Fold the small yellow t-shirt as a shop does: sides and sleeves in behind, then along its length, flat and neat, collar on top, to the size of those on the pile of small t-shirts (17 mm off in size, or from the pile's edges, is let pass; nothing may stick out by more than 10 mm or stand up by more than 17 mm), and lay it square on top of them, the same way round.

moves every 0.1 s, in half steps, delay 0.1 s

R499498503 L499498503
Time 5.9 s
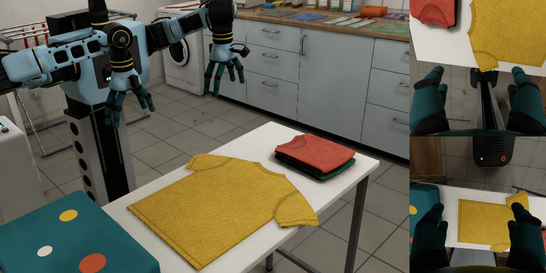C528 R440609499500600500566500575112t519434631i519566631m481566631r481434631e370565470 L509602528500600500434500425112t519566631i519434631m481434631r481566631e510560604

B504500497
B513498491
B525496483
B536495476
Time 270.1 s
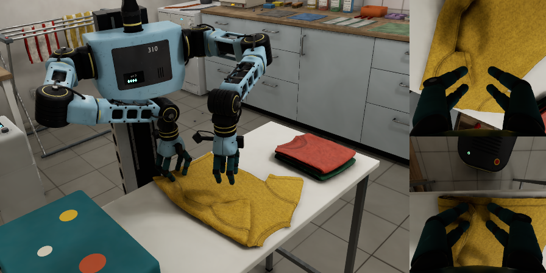C528 R465666508502600502576497565030t519477631i519523631m481523631r481477631e396591479 L506650476500600500525500597033t519525631i519475631m481475631r481525631e535582546

L500508496500498500500
L500516491502496499500
L501528484502492499500
L501534479502490499500
L502540477502490499500
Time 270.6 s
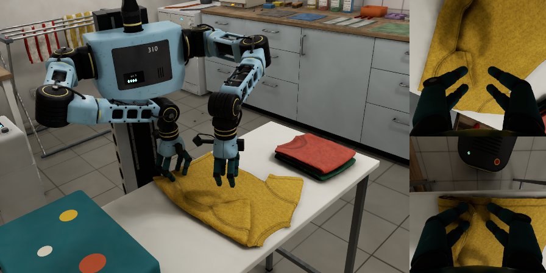C528 R465667508502600502576497565030t519477631i519523631m481523631r481477631e396591479 L506653474500600501522499598033t519525631i519475631m481475631r481525631e532584544

L501540475502490499500
Rt500500501 L500536478502490499500
L500532482
L499526489500494500500
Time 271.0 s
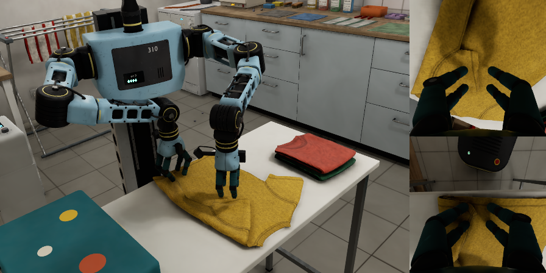C528 R465666508502600502576497565030t519477631i519523631m481523631r481477631e396591479 L507659470500600503516497599033t519525631i519475631m481475631r481525631e527588540

Rt500501500 L500522496
Rr500499500 L500522500
L499526503
L499524503
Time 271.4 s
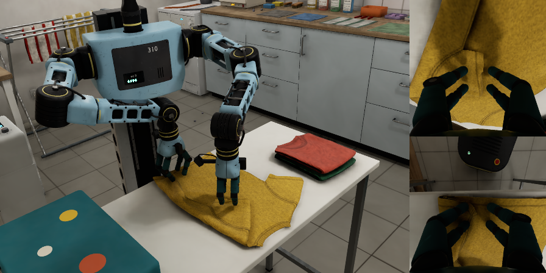C528 R465666508502600502576497565030t519477631i519523631m481523631r481477631e396591479 L507663468500600503514497599033t519525631i519475631m481475631r481525631e525591539

L501522502
hold
hold
L499502503
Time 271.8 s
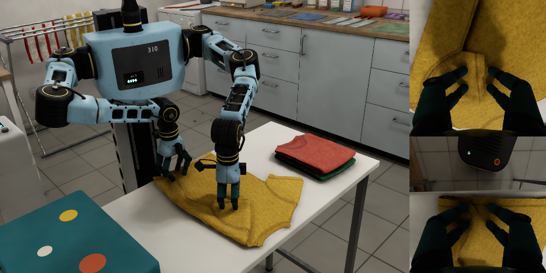C528 R465666508502600502576497565030t519477631i519523631m481523631r481477631e396591479 L507667468500600503514497599033t519525631i519475631m481475631r481525631e525592539

Rt500500499
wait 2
L499500498t500496500i500504500m500504500r500496500
L498500492
L497500490t500496500i500504500r500496500
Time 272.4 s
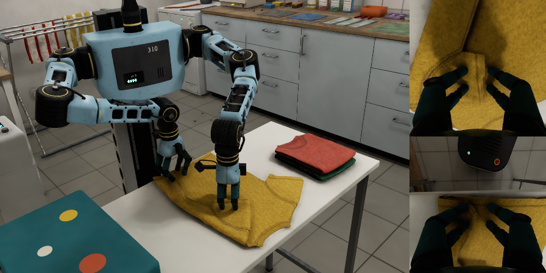C528 R465667508502600502576497565030t519477630i519523631m481523631r481477631e396591479 L507667468500600503515497599028t519522631i519478631m481477631r481522631e524593539

Rt500500501 L497500490t500496500i500504500m500504500r500496500
Rr500500501 L498500492t500496500i500504500m500504500r500496500
L498500492t500496500r500496500
L498500492t500496500i500503501m500503501r500496500
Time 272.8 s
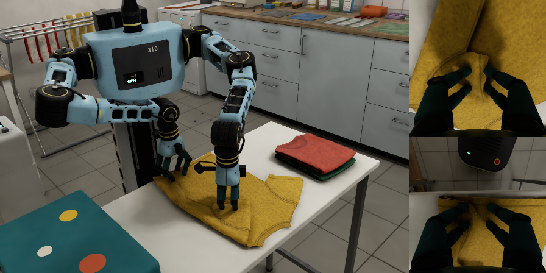C528 R465666508502600502576497565030t519477631i519523631m481523631r481477631e396591479 L506667466500600503514497599018t519518631i519483630m481483630r481518631e522593538

L496498493t500496500i500503501m500503501r500496500
L497498495t500496500i500503501m500503501r500496500
L498500496t500496500i500504500m500503500r500496500
L499500498t500496500i500505500m500504500r500496500
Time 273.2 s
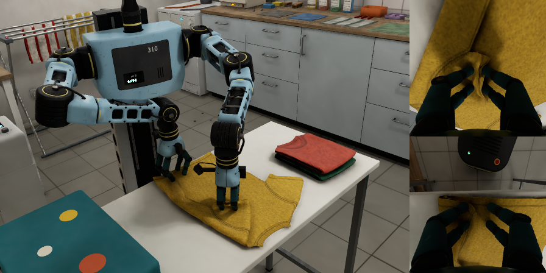C528 R465666508502600502576497565030t519477631i519523631m481523631r481477632e396591479 L506667465500600503514497599010t519513631i519487631m481487631r481514631e520594537

Rr500500499 Lt500496500m500504500r500496500
Lt500496500i500504500r500501500
Lt500496500i500505500m500504500
Lt500495500m500504500
Rr500499500 Lt500495500i500505500m500504500
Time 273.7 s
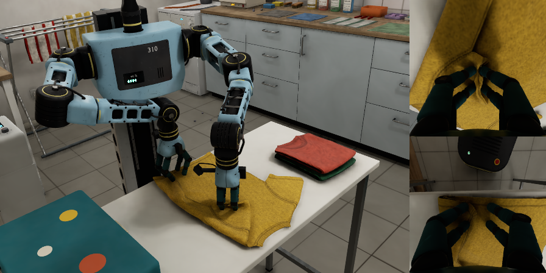C528 R465666508502600502576497565030t519477631i519523631m481523631r481477631e396591479 L506667464500600503514497599001t519508632i519491632m481492631r481514631e520594536

Lt500494499i500506499m500504500
Rt500500499 Lt500498499i500502499m500505500
Lm500505500
Lm500505500
Rr500500501 Lt500497499i500504499m500502499
Lt500485493i500522489m500519489r500480491
Rt500500501 Lt500474484i500537474m500534474r500464478
L501496502499502498500t500467475i500545459m500541460r500456464
L502490499497502495500t500467476r500457465
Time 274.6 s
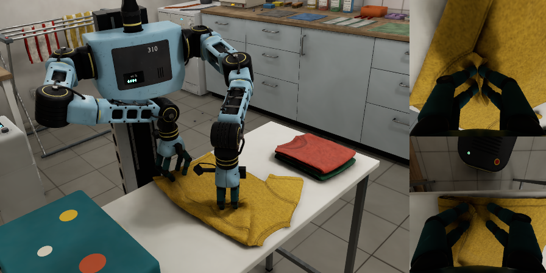C528 R465666508503600502576497565030t519477631i519523631m481523631r481477631e396591479 L506667464500600503514497599000t519508632i519492632m481496631r481513631e520594536

L504480498497504490500i500544460
L504472495496506488500
L506464495495508487500
L507464492495508487500
